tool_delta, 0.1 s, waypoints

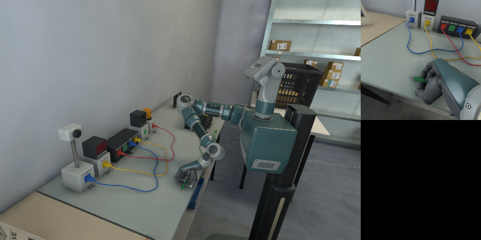R 48 633 700, -19 87 -45, -92 0 39, 2, tips 18 34 105, 18 58 107, 6 44 72, -10 41 64, -21 40 58. Base. Camera 630, 2 39 92, 100 -5 0

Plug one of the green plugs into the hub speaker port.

R501501499500500500498t500506498i501493498m500500497r500500497l501500498 B500500500
